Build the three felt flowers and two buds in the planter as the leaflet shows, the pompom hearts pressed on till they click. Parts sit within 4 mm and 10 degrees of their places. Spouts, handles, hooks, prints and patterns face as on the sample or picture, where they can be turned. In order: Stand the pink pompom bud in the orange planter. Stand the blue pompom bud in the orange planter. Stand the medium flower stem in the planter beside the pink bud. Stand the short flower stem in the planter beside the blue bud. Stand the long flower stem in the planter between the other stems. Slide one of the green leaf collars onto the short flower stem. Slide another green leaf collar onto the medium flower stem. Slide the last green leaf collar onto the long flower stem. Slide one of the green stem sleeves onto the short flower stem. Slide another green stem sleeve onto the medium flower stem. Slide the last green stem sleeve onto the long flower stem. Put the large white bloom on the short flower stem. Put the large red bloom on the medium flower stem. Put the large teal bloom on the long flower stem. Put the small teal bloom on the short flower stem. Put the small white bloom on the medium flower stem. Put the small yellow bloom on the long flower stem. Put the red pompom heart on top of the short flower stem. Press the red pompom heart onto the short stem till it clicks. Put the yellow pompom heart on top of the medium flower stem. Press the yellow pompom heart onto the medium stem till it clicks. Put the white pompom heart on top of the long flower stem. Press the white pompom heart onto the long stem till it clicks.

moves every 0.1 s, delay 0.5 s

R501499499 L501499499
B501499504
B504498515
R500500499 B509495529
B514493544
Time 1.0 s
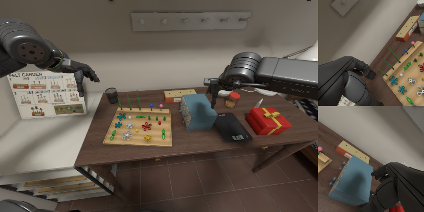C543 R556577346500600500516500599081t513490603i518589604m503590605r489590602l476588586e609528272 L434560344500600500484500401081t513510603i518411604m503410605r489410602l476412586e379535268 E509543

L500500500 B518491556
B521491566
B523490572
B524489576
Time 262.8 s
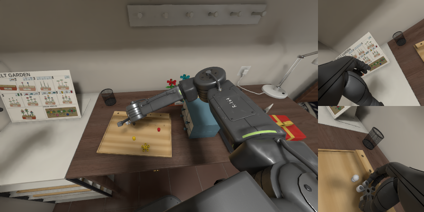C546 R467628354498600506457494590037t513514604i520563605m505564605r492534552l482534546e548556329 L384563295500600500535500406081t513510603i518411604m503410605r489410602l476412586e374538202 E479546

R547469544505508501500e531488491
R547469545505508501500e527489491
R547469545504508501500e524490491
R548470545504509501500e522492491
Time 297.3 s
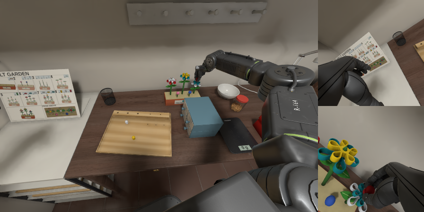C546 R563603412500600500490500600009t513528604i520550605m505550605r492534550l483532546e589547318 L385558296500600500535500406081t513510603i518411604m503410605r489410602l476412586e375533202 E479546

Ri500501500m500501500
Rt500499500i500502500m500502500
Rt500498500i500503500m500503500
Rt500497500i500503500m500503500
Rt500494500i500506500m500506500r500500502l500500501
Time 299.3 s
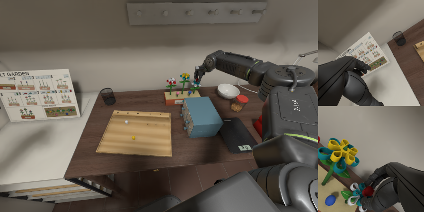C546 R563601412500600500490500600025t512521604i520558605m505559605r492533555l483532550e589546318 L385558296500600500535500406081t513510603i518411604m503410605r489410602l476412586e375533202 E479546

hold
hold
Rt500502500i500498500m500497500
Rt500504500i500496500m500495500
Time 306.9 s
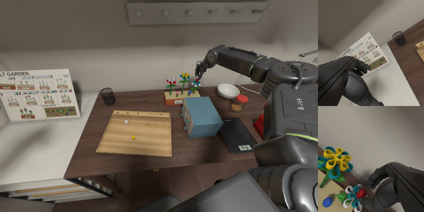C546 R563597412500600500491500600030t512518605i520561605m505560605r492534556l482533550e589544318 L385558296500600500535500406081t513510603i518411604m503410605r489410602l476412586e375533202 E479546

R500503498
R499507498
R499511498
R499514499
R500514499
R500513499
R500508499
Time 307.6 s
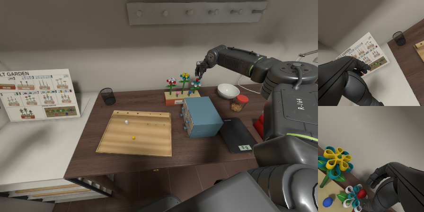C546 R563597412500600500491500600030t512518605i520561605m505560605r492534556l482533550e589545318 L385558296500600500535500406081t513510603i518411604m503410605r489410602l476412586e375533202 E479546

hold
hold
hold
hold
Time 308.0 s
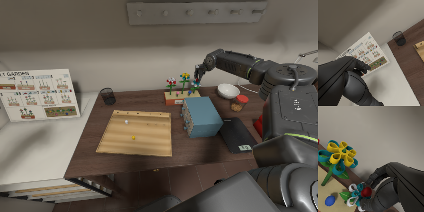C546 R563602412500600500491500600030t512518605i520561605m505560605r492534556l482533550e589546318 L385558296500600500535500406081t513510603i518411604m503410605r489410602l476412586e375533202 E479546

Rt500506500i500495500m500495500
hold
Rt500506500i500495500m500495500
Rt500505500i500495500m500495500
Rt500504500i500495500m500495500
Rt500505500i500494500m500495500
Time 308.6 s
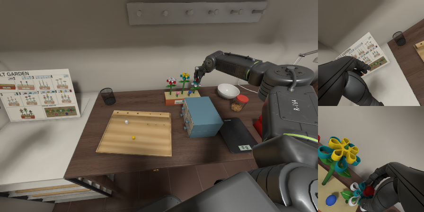C546 R563603412500600500491500600029t512519605i520560605m505559605r492534556l482533550e589547318 L385558296500600500535500406081t513510603i518411604m503410605r489410602l476412586e375533202 E479546

Rt500505500i500494500m500495500
Rt500501500i500494500m500499500
Rt500503499i500498499m500499499
Rt501509497i499497498m500497498r500500499l501500499
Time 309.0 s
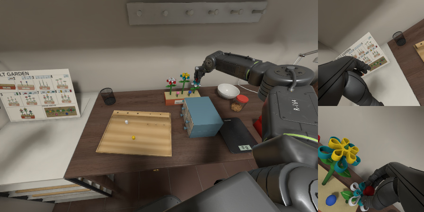C546 R563603412500600500491500600016t512525605i520554606m505553605r492534556l482533550e589547318 L385558296500600500535500406081t513510603i518411604m503410605r489410602l476412586e375533202 E479546

Rt501509498i499499499r500500497l501500498
Rt501506498m500498499
Ri500497499m500497499l500500498
Rr500500498l500500498
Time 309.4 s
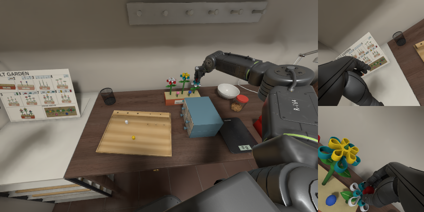C546 R563603412500600500491500600011t512526605i520549606m505550606r492534556l482533550e589547318 L385558296500600500535500406081t513510603i518411604m503410605r489410602l476412586e375533202 E479546

hold
Rr500501498
hold
hold
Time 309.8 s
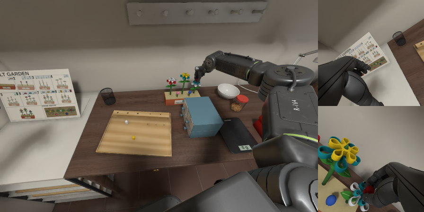C546 R563603412500600500491500600010t513528605i520550606m505551605r492533553l482533548e589547318 L385558296500600500535500406081t513510603i518411604m503410605r489410602l476412586e375533202 E479546

R500498499
R500496499500502500500
R500496499500507500500
R501497499500512500500
R501499499500516500500
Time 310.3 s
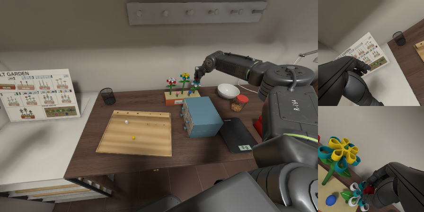C546 R563603412500600500491500600009t513528604i520549605m505550605r492534551l482533546e589547318 L385558296500600500535500406081t513510603i518411604m503410605r489410602l476412586e375533202 E479546

R500499499500516500500
R500501499
R500502499500506500500
hold
hold
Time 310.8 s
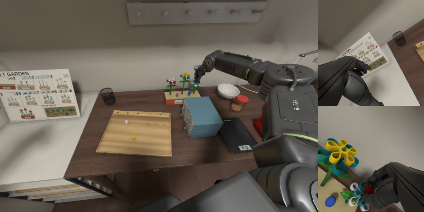C546 R563602412500600500499500600009t513528604i520549605m505550605r492534551l482533546e588546318 L385558296500600500535500406081t513510603i518411604m503410605r489410602l476412586e375533202 E479546

hold
hold
Rt500503500i499499500m500499500
Rt500501500i500499500m500499500
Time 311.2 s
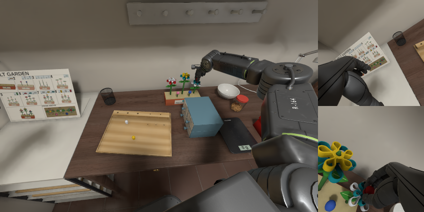C546 R563603412500600500512500599009t513528604i520549605m505550605r492534551l482533546e587546319 L385558296500600500535500406081t513510603i518411604m503410605r489410602l476412586e375533202 E479546

Rt500499500i500501500m500501500
Rt500498500i500502500m500502500
Rt500498500i500503500m500503500
Rt500497500i500503500m500503500
Rt500492500i500509500m500508500r500500502l500500501
Rt500493500
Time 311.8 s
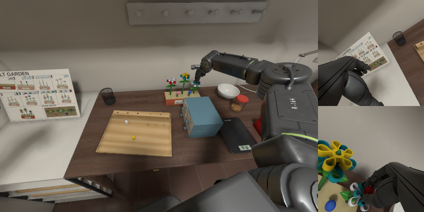C546 R563603412500600500512500599011t512527605i520550606m505551605r492534551l482533546e587546319 L385558296500600500535500406081t513510603i518411604m503410605r489410602l476412586e375533202 E479546

Rl500499502
Rr500500502l500499502
Rm500501500l500500501
Rr500500502l500500501
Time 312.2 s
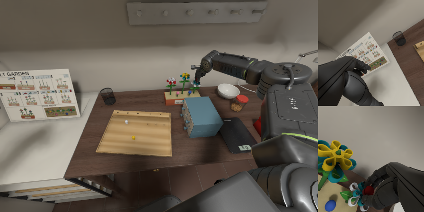C546 R563603412500600500512500599019t512523605i520554605m505555605r492534551l482533546e587546319 L385558296500600500535500406081t513510603i518411604m503410605r489410602l476412586e375533202 E479546

Rl500500501
hold
Rr500500501
hold
hold
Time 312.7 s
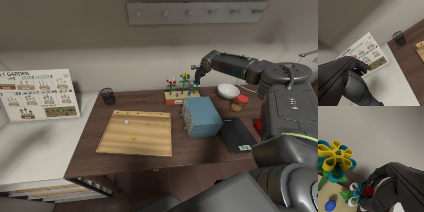C546 R563603412500600500512500599030t512518605i520560606m505561605r492534555l482532550e587546319 L385558296500600500535500406081t513510603i518411604m503410605r489410602l476412586e375533202 E479546

R500489499
R500479499
R500469499500499500500e500487498
R498463496500497500500e501484498
R489457489500494500500
R478456480500491500500
R467467471500486500500
R459482464500482500500
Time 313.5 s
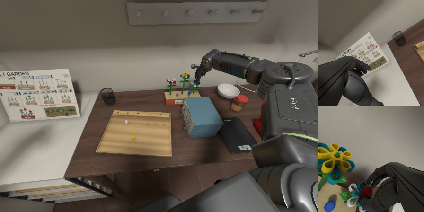C546 R563598412500600500512500599030t512518605i520560606m505561605r492534555l482532550e587544318 L385558296500600500535500406081t513510603i518411604m503410605r489410602l476412586e375533202 E479546

R453498458500481500500
R449509455500482500500e510501493
R447515453500483500500e506501496
R446518452499484500500e502499498
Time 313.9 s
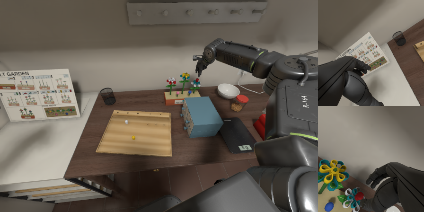C546 R559587408500600500505500600030t512518605i520560606m505561605r492534555l482532550e590539316 L385558296500600500535500406081t513510603i518411604m503410605r489410602l476412586e375533202 E479546

R445519451499485501500
R445520451499485501500
R445520451499485501500
R445521451499484501500
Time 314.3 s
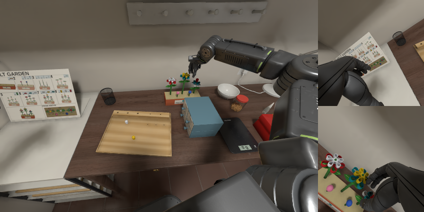C546 R544586396500600501485499599030t512518605i520560606m505561605r492534555l482532550e594538313 L385558296500600500535500406081t513510603i518411604m503410605r489410602l476412586e375533203 E479546

R445521451499484501500e484501512
R445521452499485500500e479501515
R446521452500485500500e473500517
R446521452500485500500e470502518
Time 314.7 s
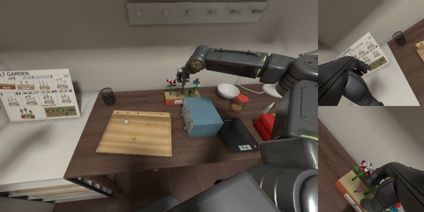C546 R526591381500600501469499595030t512518605i520560606m505561605r492534555l482532550e594539314 L385558296500600500535500406081t513510603i518411604m503410605r489410602l476412586e375533203 E479546

R446521452500485501500e468502518
R447521453499485501500
R447522453499485501500
R447522453499484501500
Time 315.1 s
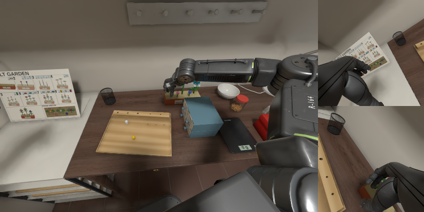C546 R509598366500600500453500588030t512518605i520560606m505561605r492534555l482532550e588539318 L385558296500600500535500407081t513510603i518411604m503410605r489410602l476412586e375533203 E479546

R449524454500482501500
R452526457500481501500e454514513 L501499499
R458531462500483500500
R465535467500487500500
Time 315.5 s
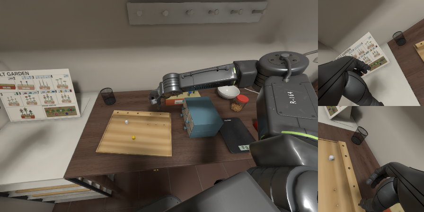C546 R491605351500600500439500579030t512518605i520560606m505561605r492534555l482532550e576540324 L385558296500600500535500407081t513510603i518411604m503410605r489410602l476412586e376533203 E479546

R474539476500491500500
R482540483500493501500
R491535490500494501500
R496526495
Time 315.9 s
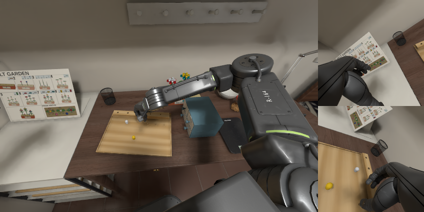C546 R473615335500600500423500564030t512518605i520560606m505561605r492534555l482532550e562545329 L385558296500600500535500406081t513510603i518411604m503410605r489410602l476412586e376533203 E479546

R500515498
R501507499
R501502499500499500500
hold
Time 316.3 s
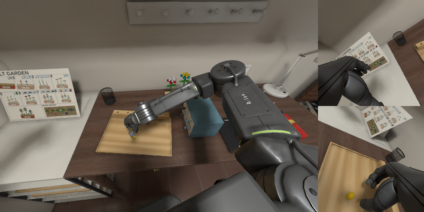C546 R466625329501600500418500558030t512518605i520560606m505561605r492534555l482532550e554553330 L385557296500600500535500406081t513510603i518411604m503410605r489410602l476412586e376532203 E479546

hold
hold
R502508500e499502500
R503516500
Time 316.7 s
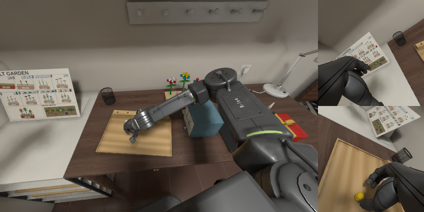C546 R465630329500600500417500555030t512518605i520560606m505561605r492534555l482532550e553556330 L385557296500600500535500406081t513510603i518411604m503410605r489410602l476412586e376532203 E479546

R503522500
R502521499
R501517499
R501513499
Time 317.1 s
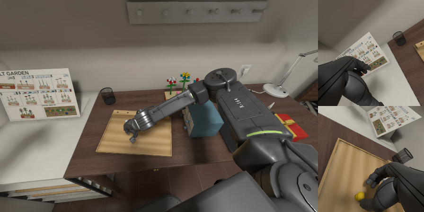C546 R465632329500600500416500555030t512518605i520560606m505561605r492534555l482532550e553556330 L385557296500600500535500407081t513510603i518411604m503410605r489410602l476412586e376532203 E479546

hold
hold
hold
R501500500
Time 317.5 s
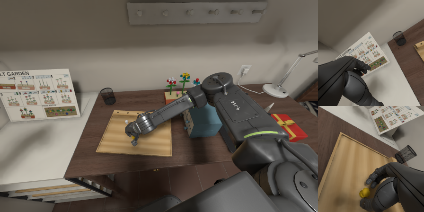C546 R466639329500600500416500555030t512518605i520560606m505561605r492534555l482532550e552561330 L385558296500600500535500407081t513510603i518411604m503410605r489410602l476412586e376533203 E479546

hold
hold
hold
Rt501504500i500496500m500497500
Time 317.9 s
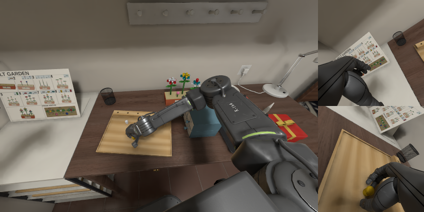C546 R466640329500600500416500555030t512518605i520560606m505561605r492534555l482532550e552563329 L385558296500600500535500406081t513510603i518411604m503410605r489410602l476412586e376533203 E479546

Rt501506500i500494500m500495500
Rt500506500m500495500
Rt500505500i500494500m500495500
Rt500505500i500494500m500495500
Rt500505500i500494500m500495500
Rt500505500i499494500m500495500
Rt500502500i499493500m500494500
Rt500505498i499497499m500498499
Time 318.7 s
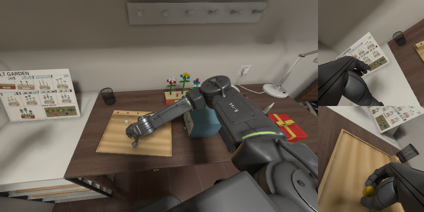C546 R466640329500600500416500555020t513523605i520555606m505556605r492534555l482532550e552563329 L385558296500600500535500406081t513510603i518411604m503410605r489410602l476412586e376533203 E479546

Rt501510497i499497498m500498498r500500498l501501498
Rt501511496
Rt501509497m500497498r500500497
Ri499496498l500500498
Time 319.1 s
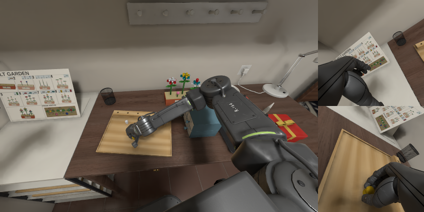C546 R466640329500600500416500555011t513526605i520548606m505550606r492534555l482532550e552563329 L385558296500600500535500406081t513510603i518411604m503410605r489410602l476412586e376533203 E479546

hold
Rt501507498r500500498l500500498
hold
hold
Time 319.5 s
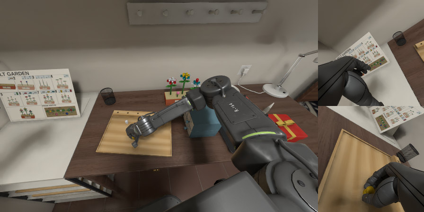C546 R466640329500600500416500555009t513529604i520549606m506551605r492534553l482533548e552563329 L385558296500600500535500406081t513510603i518411604m503410605r489410602l476412586e376533203 E479546

Rr500500498l501499500
hold
hold
hold
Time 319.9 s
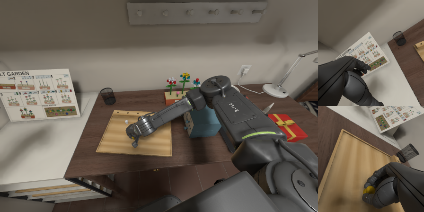C546 R466640329500600500416500555009t513528604i520549605m506551605r492534551l482533546e552563329 L385558296500600500535500406081t513510603i518411604m503410605r489410602l476412586e376533203 E479546

hold
Ri500497499m500497499
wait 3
R501492500
R502484502500501501500
R508474510e510478502
R516468520500502500500
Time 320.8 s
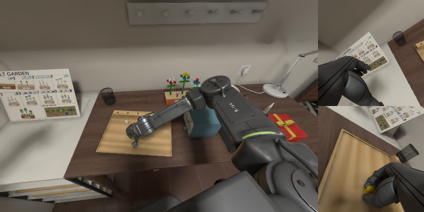C546 R466640329500600500416500555009t513529604i520549605m506551605r492534549l483532546e552563329 L385558296500600500535500406081t513510603i518411604m503410605r489410602l476412586e376533203 E479546

R525464533500504500500
R531462542500507500500
R535463548500508500500
R537465550500508500500
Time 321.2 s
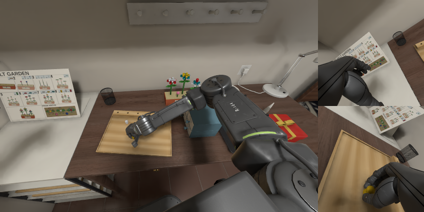C546 R466638329500600500417500555009t513529604i521549605m506551605r492534549l483532546e553560330 L385558296500600500535500406081t513510603i518411604m503410605r489410602l476412586e376533203 E479546

R537466552500508500500e529471491
R538467552500507500500
R538467552500507500500
R538467552500507500500
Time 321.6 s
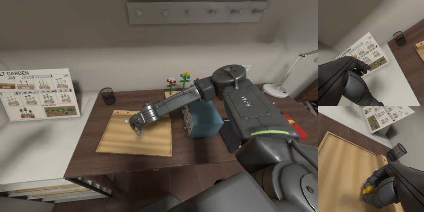C546 R473626340500600500419500559009t513529604i521549605m506551605r492534549l483532546e563549329 L385557296500600500535500406081t513510603i518411604m503410605r489410602l476412586e376533203 E479546

R538468553500507500500
R538468553500507500500
R538468553501507500500
R538469552501507500500e506494497
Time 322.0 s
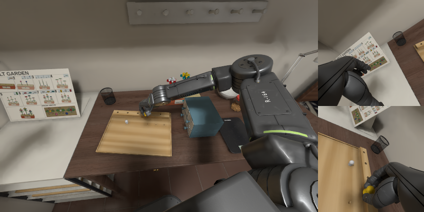C546 R485616356500600500425500566009t513529604i521549605m506551605r492534549l483532546e572541326 L385557296500600500535500406081t513510603i518411604m503410605r489410602l476412586e376533203 E479546

R539469553501507499500
R538469553500507500500
R538472552500508500500
R536474550500508500500
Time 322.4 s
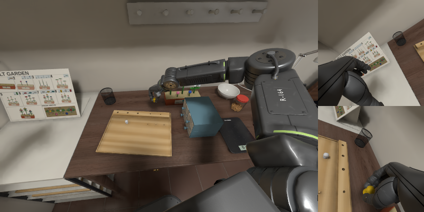C546 R498604376499600499431500572009t513529604i521549605m506551605r492534549l483532546e577538323 L385557296500600500535500406081t513510603i518411604m503410605r489410602l476412586e376533203 E479546

R533479545501507500500
R528485538501505499500
R520494527
R513501517501502499500
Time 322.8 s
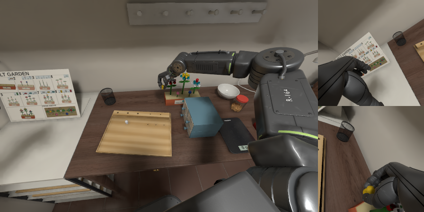C546 R509596391500600499436500577009t513529604i521549605m506551605r492534549l483532546e577538323 L385558296500600500535500407081t513510603i518411604m503410605r489410602l476412586e375533202 E479546

R507503508
hold
hold
hold
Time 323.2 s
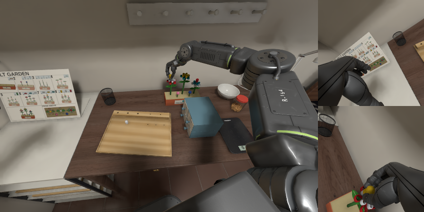C546 R519590405500600499441500581009t513529604i521549605m506551605r492534549l483532546e573540325 L385558296500600500535500407081t513510603i518411604m503410605r489410602l476412586e375533202 E479546

hold
R499504498
R498509497
R498511497
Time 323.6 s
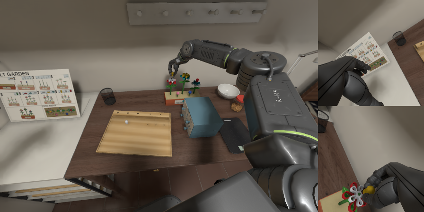C546 R522591409500600500442500582009t513529604i521549605m506551605r492534549l483532546e572541325 L385558296500600500535500406081t513510603i518411604m503410605r489410602l476412586e376533202 E479546

R499510497
R500508498
R500507498
hold
hold
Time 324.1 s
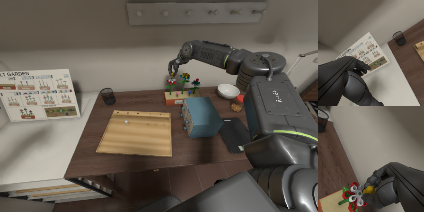C546 R521593408500600500443500582009t513529604i521549605m506551605r492534549l483532546e572542325 L385558296500600500535500406081t513510603i518411604m503410605r489410602l476412586e376533202 E479546

hold
hold
R501497500e497496500
R502492500
